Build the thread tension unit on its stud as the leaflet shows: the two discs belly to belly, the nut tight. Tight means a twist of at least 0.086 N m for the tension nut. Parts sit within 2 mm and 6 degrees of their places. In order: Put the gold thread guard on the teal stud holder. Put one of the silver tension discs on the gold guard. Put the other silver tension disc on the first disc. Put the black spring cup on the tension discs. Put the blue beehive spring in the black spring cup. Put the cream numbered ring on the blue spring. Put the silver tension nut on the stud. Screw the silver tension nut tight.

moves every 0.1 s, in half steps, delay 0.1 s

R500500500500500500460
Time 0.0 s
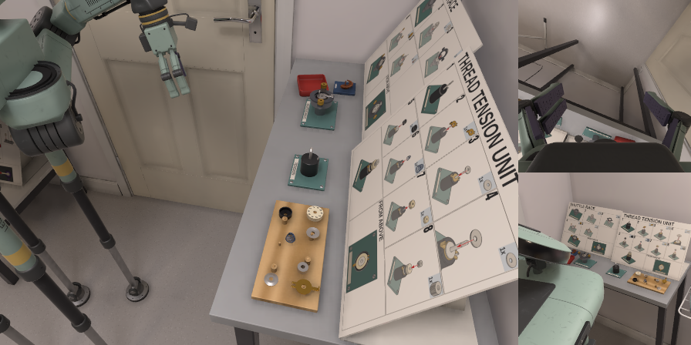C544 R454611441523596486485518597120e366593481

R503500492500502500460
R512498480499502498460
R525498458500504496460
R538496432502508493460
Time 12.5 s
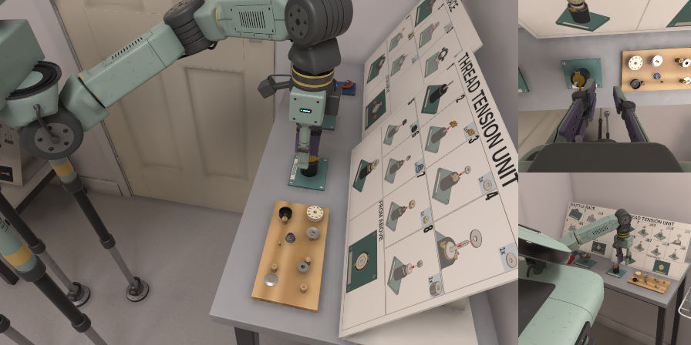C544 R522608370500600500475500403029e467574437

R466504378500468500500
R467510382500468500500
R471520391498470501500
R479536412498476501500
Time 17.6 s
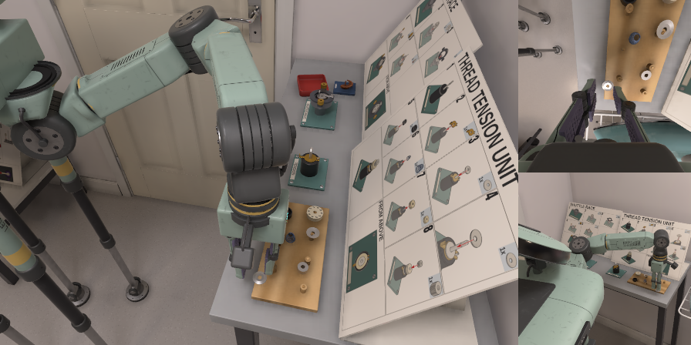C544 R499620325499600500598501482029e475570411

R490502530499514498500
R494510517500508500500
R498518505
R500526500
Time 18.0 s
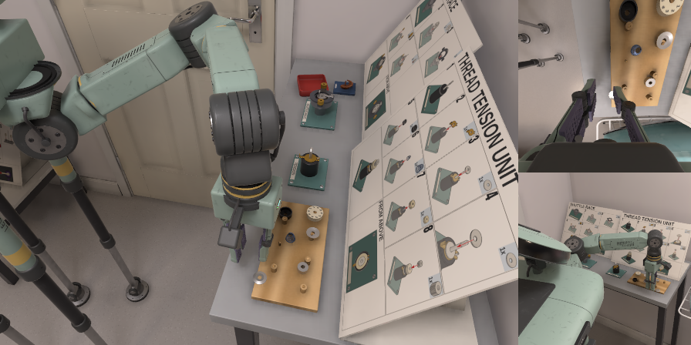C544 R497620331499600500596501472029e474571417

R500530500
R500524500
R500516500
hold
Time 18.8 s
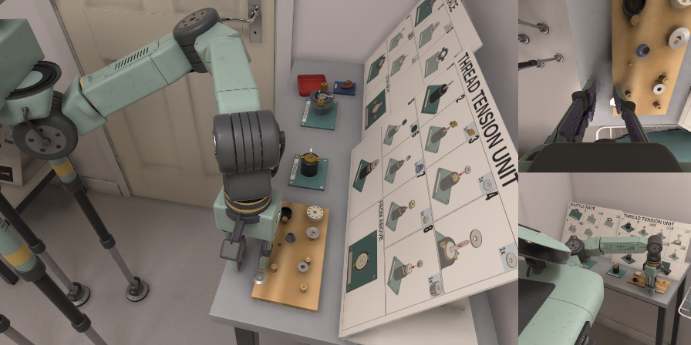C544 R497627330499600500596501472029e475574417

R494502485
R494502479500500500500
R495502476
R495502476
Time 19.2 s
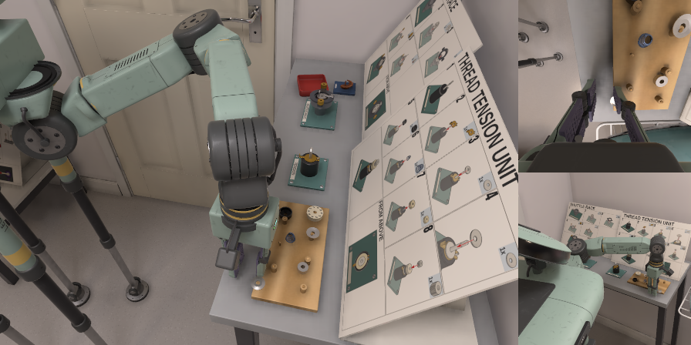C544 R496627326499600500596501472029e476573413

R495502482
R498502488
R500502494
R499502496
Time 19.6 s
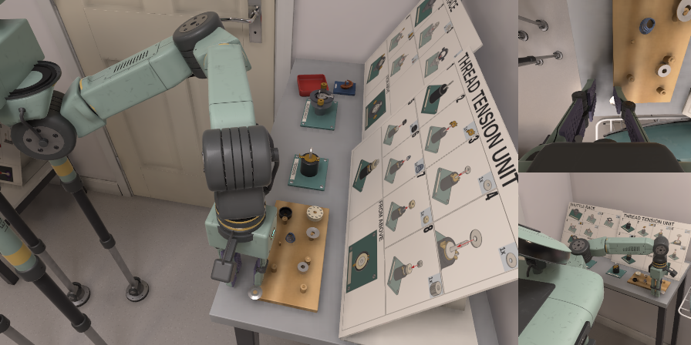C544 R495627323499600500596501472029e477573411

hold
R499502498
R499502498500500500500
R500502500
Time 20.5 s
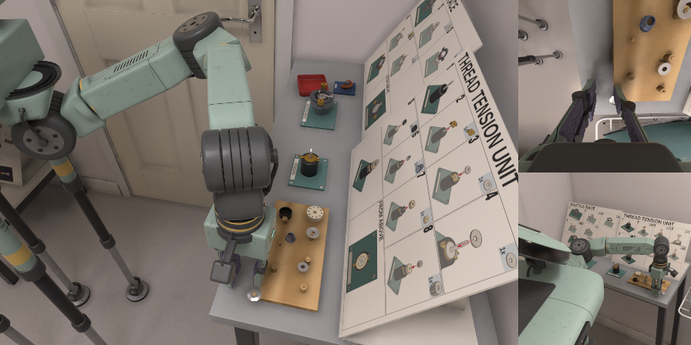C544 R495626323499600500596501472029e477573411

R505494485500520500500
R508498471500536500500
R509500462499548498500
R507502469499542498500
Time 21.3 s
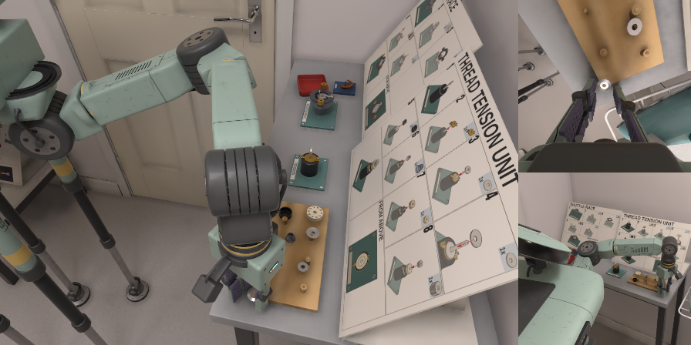C544 R497627314500600500578500438029e479577402

R500504500
hold
hold
R500500500500500500487
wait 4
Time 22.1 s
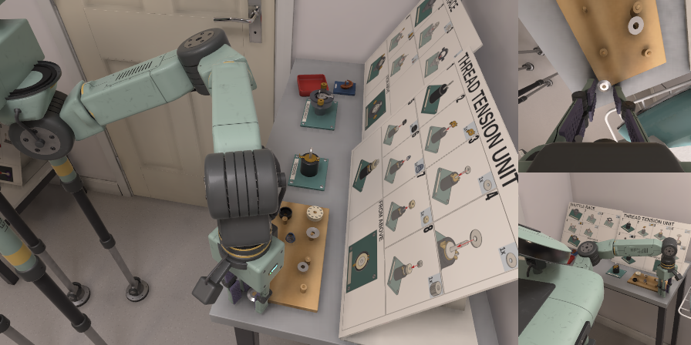C544 R497627315500600500578500438029e479577402

hold
hold
hold
hold
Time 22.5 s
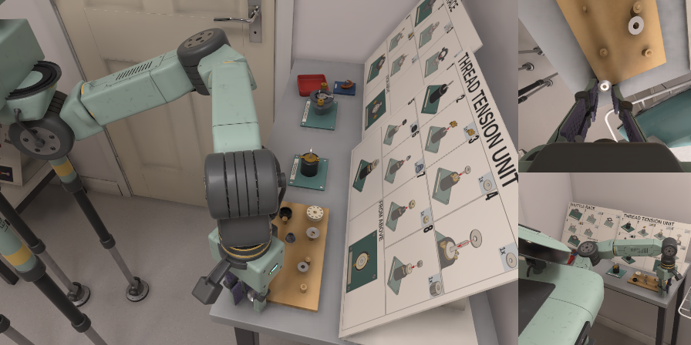C544 R497627315500600500578500438022e479577402

R500500500500500500493
R500500500500500500504
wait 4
R500490500
R500478500
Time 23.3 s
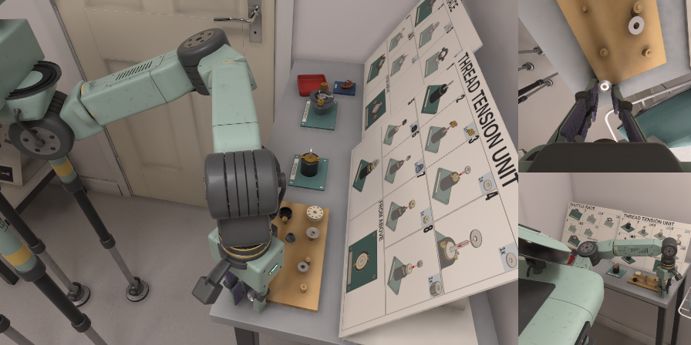C544 R497627315500600500578500438022e479577402

R501456502
R502440506500502500500
R508436521500508500500
R515438539501516502500
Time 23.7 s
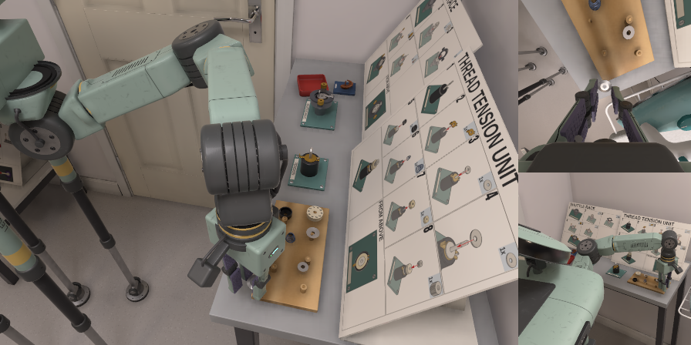C544 R498617316500600500577500437022e478573402

R524454563501524504500
R533474586501532504500
R539490601501540504500
R541498606502542506500
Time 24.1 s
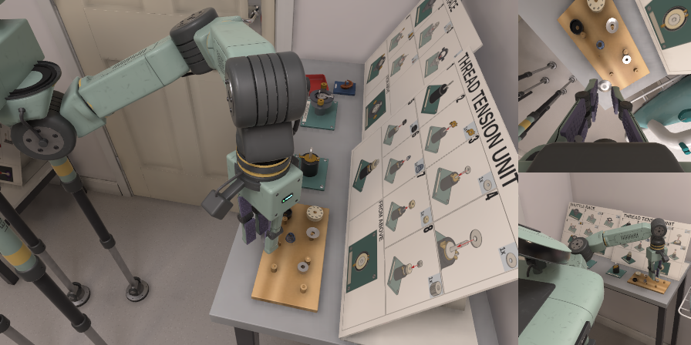C544 R504608331498600500563501422022e476571411

R545502611502544506500
R544502609502544506500e478500564
R542500608502544506500e474492559
R543498612502544506500e476500554
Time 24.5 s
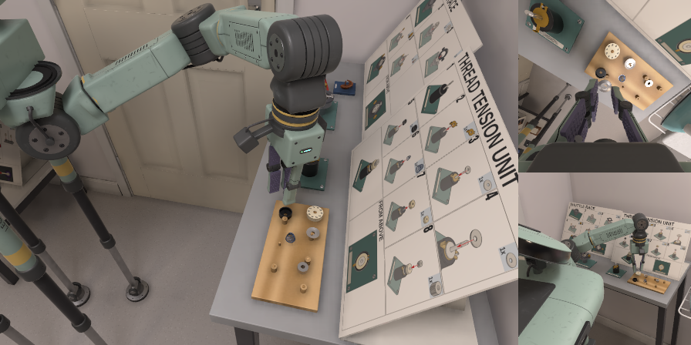C544 R513608355494600502534504406022e473574426

R542502608500544506500e475492546
R540502605500542506500e476492539
R533500586500534504500
R526506567499528503500
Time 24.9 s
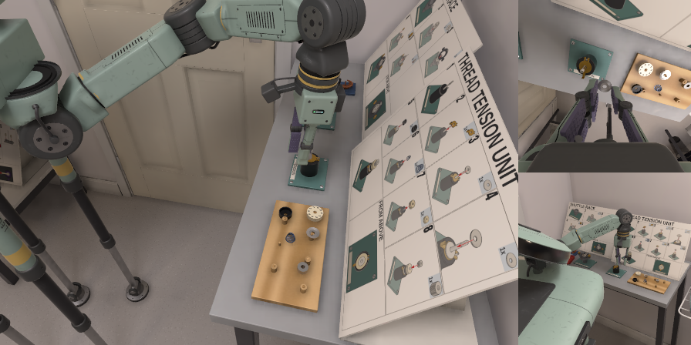C544 R523608380490599504500504400022e467574438

R516510541501518502500
R508510521501508502500
R505506507
hold
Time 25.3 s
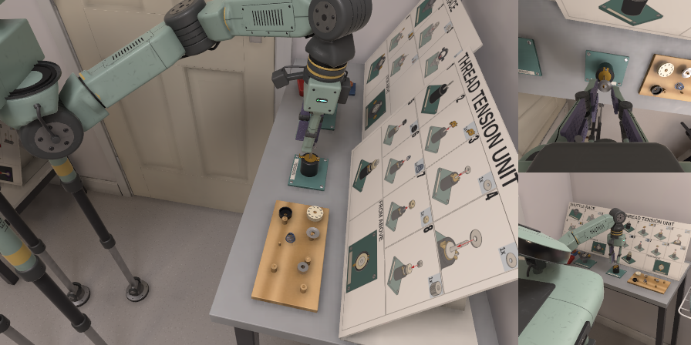C544 R525610386489599505491504400022e466576440

R500500500
hold
hold
R499504498e496494501
R499508498e493490503
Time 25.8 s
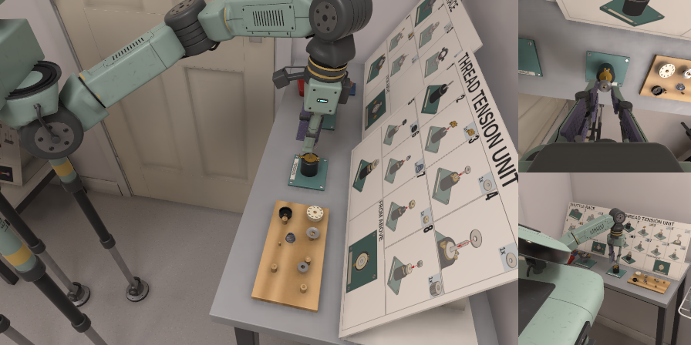C544 R525610386489599505491504400022e466576440

R500510500e493488503
R500510500e491492505
R500510500e495496504
R501510502
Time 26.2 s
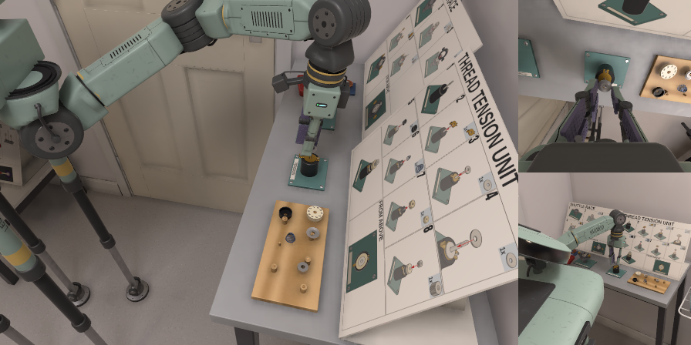C544 R525613386489599505491504400022e465574441

R500510500
R500510500
hold
hold
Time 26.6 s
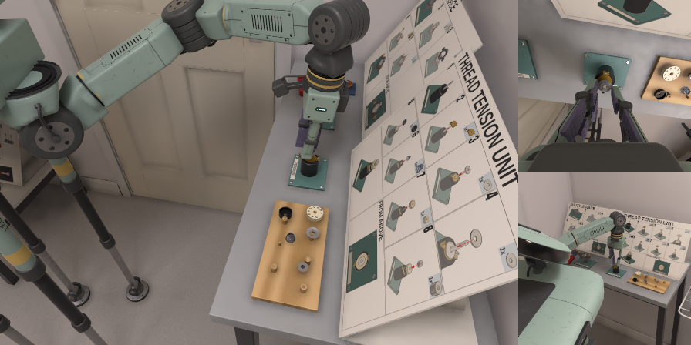C544 R525614386489599505491504400022e465574441

hold
hold
R501502502
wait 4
R500506500
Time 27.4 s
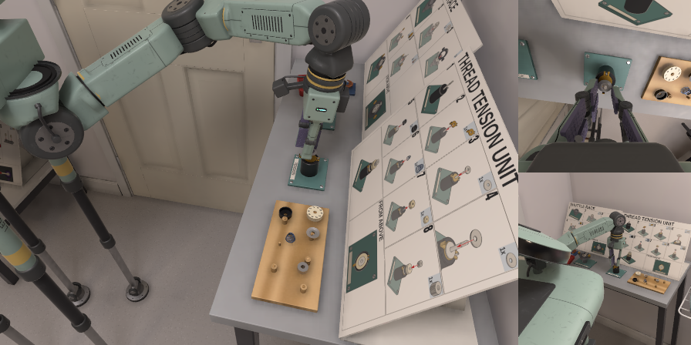C544 R525615387489599505491504400022e465574441

R500512500
R500516500
R499514498
hold
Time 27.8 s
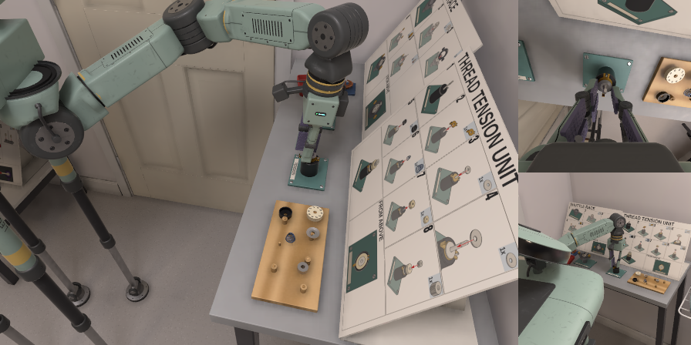C544 R525617386489599505491504400022e465575442

R500502500
hold
hold
R500500500500502500510
R500500500500502500508
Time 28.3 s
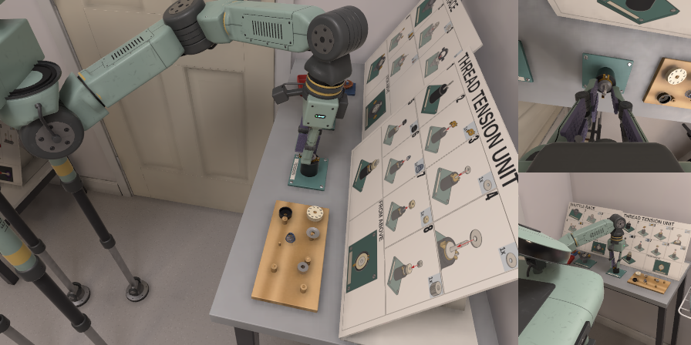C544 R525618386489599505490504401022e465576442

hold
hold
hold
hold
R500488500
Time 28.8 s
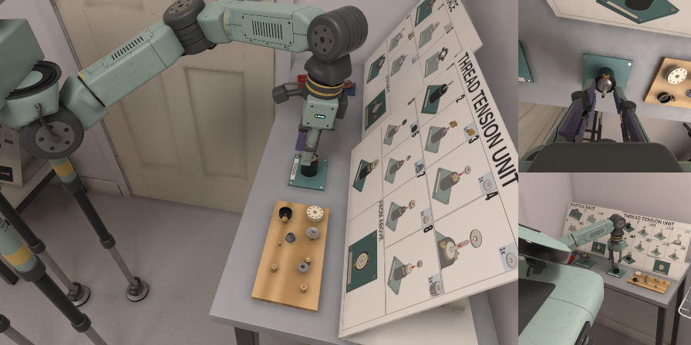C544 R525618386489599505490504401030e465576442

R500474500
R499460498
R499454498500498500504
R500464496501490497500
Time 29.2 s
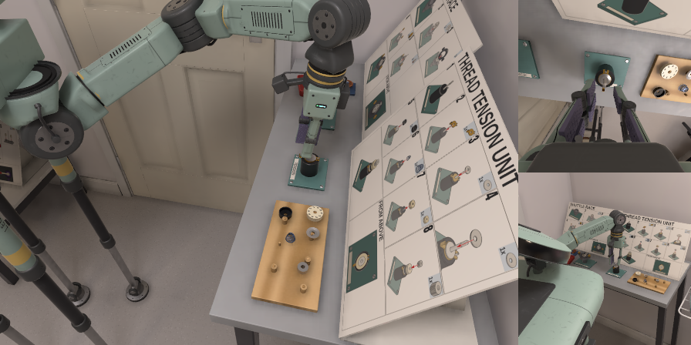C544 R525612386489599505490504401030e465574441

R500480489503480497500
R498494479503464497500
R500500472503450497500
R499502464505438496500
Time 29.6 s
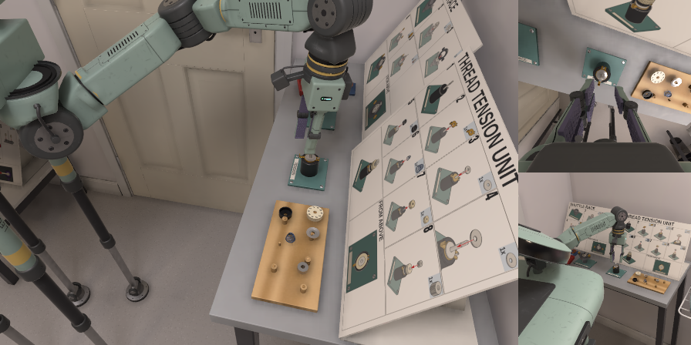C544 R525608383491599504511505401034e465570439

R499502460504432494500
R499502460504430494500
R499500460504430494500
R499502460502428495500
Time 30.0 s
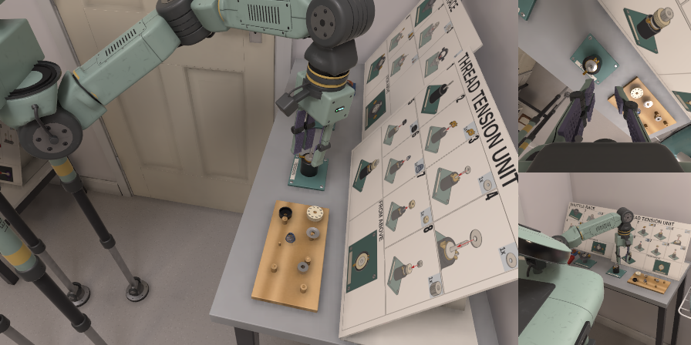C544 R525608373493600504564507423034e466566433

R499502458502426495500e507498480
R499502460502428495500e510502481
R499502460502428495500e508496477
R500502461502430495500e511504479
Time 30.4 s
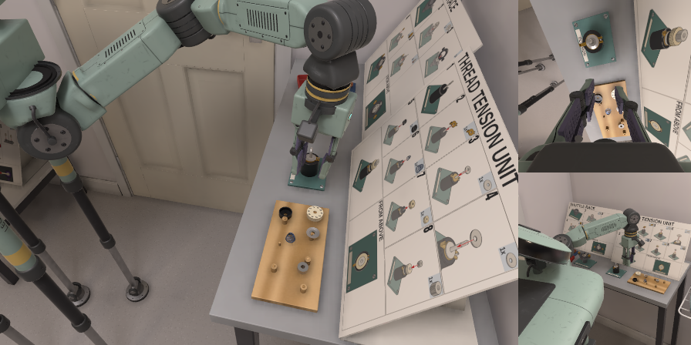C544 R525609365495600502592506462034e467565429

R499502460500428496500e512506480
R499502460500426496500e508498477
R499502458500428496500e512504476
R499502458500428496500e512506476
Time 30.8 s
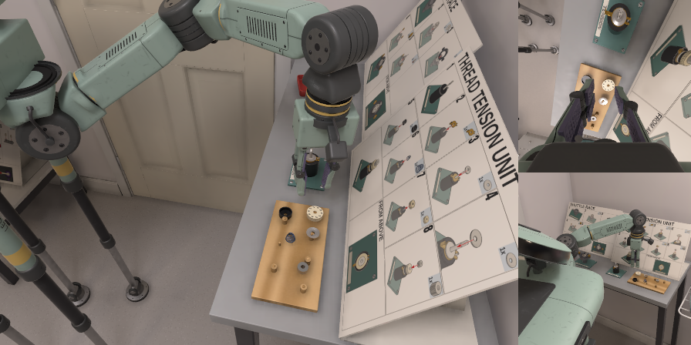C544 R524609356497600502599503516034e469565424

R499504460499428496500e508500477
R500508461499428496500e514510475
R500514461499434498500e513514478
R501532470499448498500e509510486
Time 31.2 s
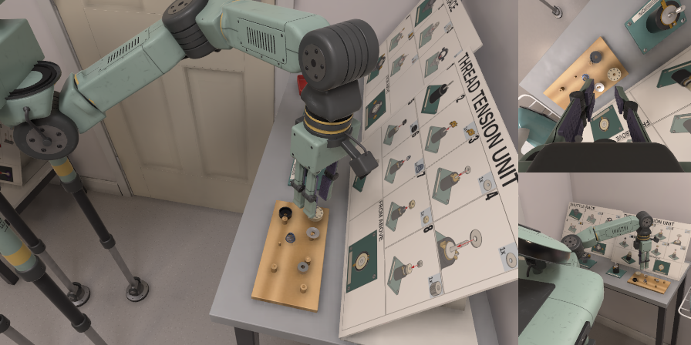C544 R524610347499600500577501564034e472567419

R498546479499460498500
R498542488499478498500
R500530494499490498500
R501512497
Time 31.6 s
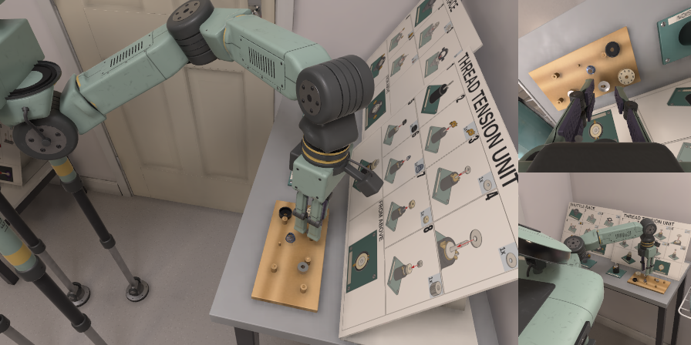C544 R524619343500600500558500582034e474570417

hold
hold
R500500500500512500495
R500502500500524500500
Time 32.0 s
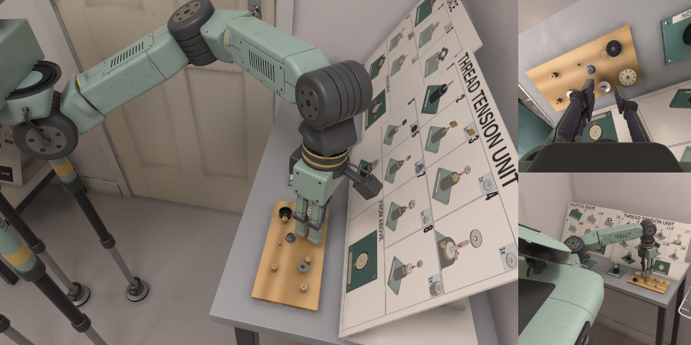C544 R524620343501600500560500580032e474570417

R500502500501540502500
R500504500501552502500
R500508500500544500500
R500514500499528498500
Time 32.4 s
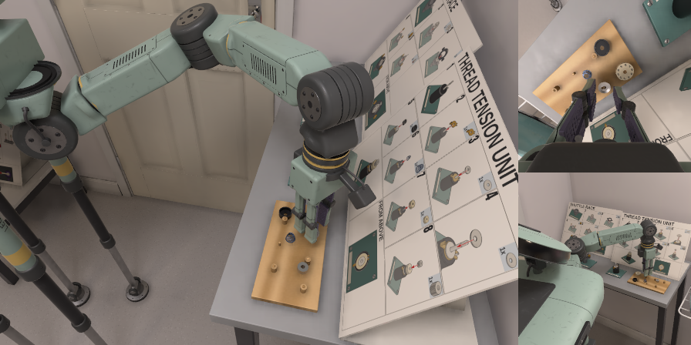C544 R524621343500600500583500556029e475573418

R500520500500514500500
R500522500
R500514500
R500504500
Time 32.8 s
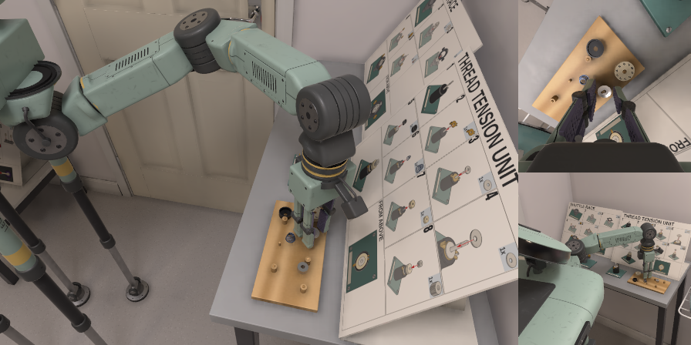C544 R524625343500600500586500551029e475574418

hold
hold
R500500500500500500487
hold
hold
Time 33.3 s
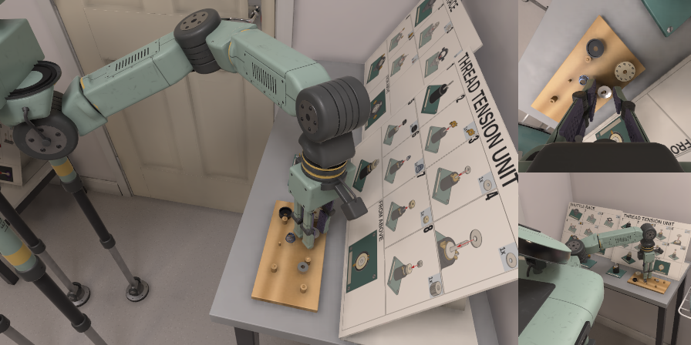C544 R524625343500600500586500551022e475575418

hold
hold
R500500500500500500494
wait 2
R497500497
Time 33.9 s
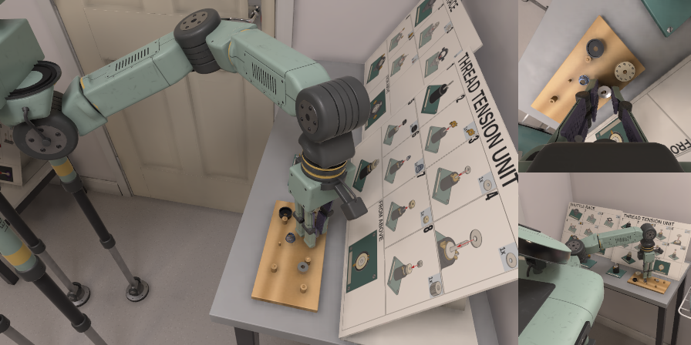C544 R524625343500600500586500551021e475575418

R493500494
hold
hold
R491500493
R488500492
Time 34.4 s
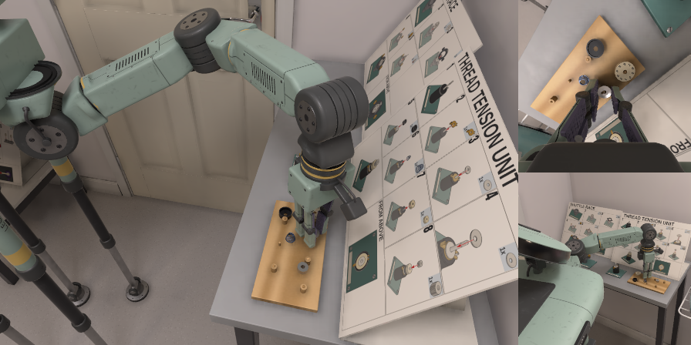C544 R524625343501600501586499551021e475574418

R486500491
R482500488
hold
hold
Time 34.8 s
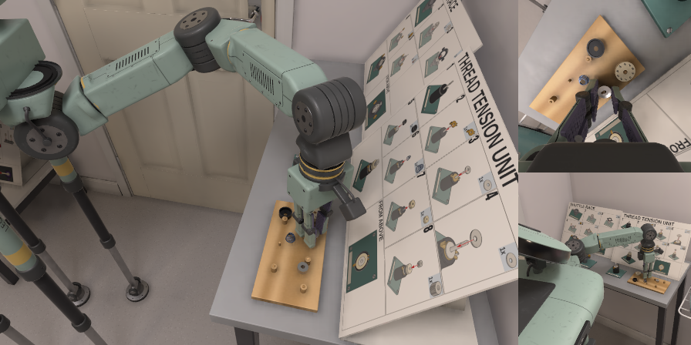C544 R524625343502600501585498552021e475574418

hold
hold
hold
hold
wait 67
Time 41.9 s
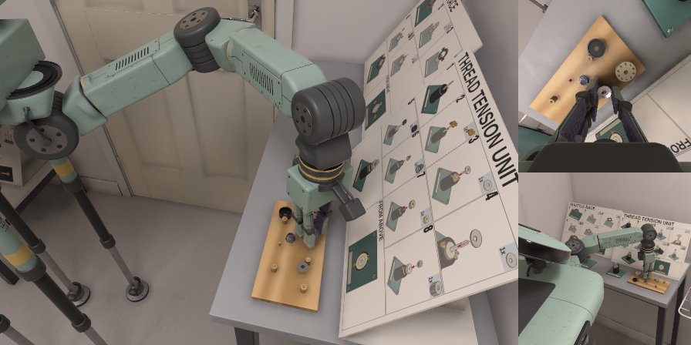C544 R524625343502600501585498552021e475574418

hold
hold
hold
hold
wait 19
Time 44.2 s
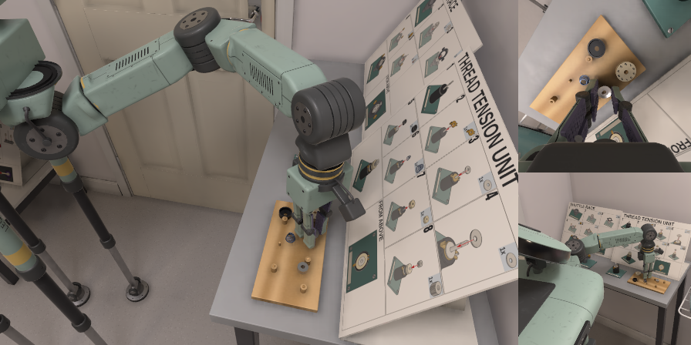C544 R524625343502600501586498552021e475574418

hold
hold
hold
hold
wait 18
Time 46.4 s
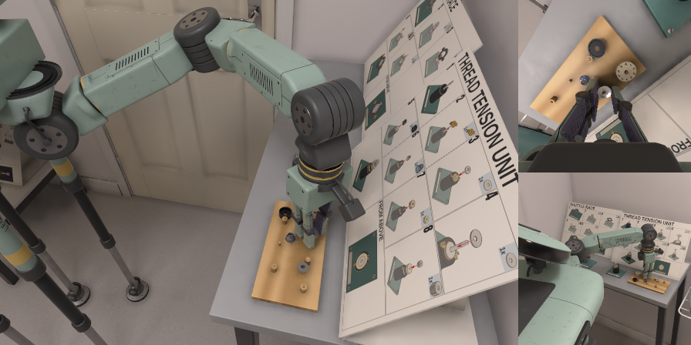C544 R524625343502600501586498552021e475574418

hold
hold
hold
hold
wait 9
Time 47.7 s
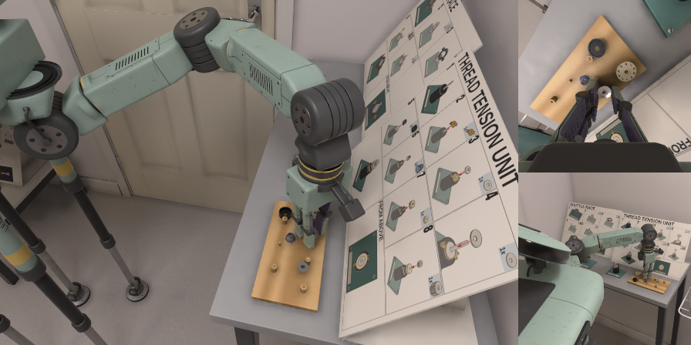C544 R524625343502600501586498552021e475574418

hold
hold
hold
hold
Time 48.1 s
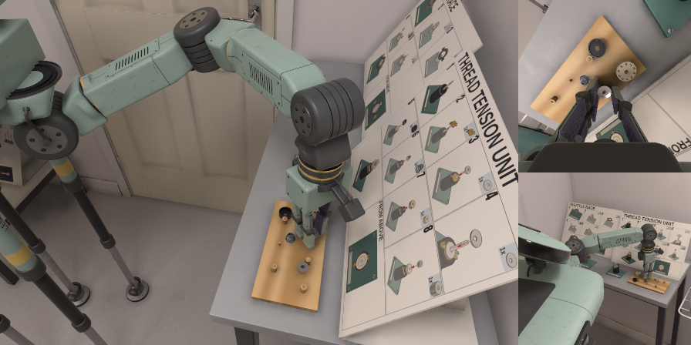C544 R524625343502600501586498552021e475574418

hold
hold
hold
hold
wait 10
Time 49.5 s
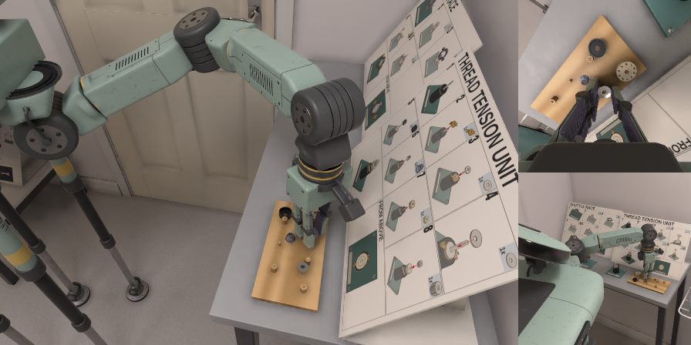C544 R524625343502600501586498552021e475574418

hold
hold
hold
hold
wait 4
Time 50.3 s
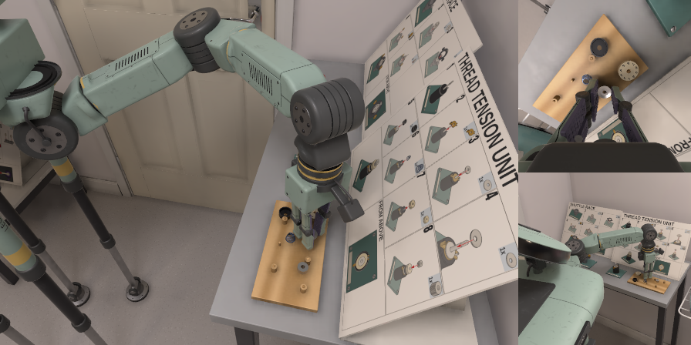C544 R523625342501600501586499551021e475574418

hold
R492500497
R495500498
R498500501
R501500502
hold
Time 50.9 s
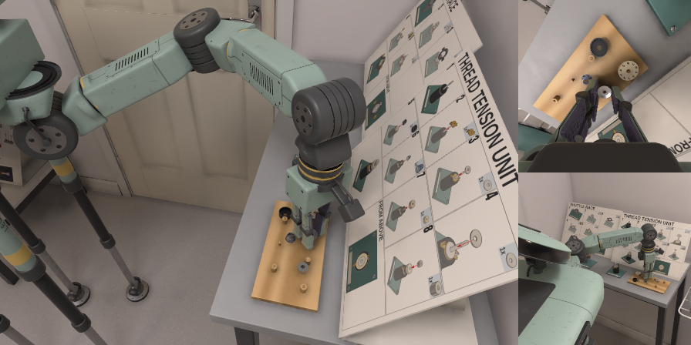C544 R523625342500600500586499551021e475574418

hold
hold
R500490500
R501478502
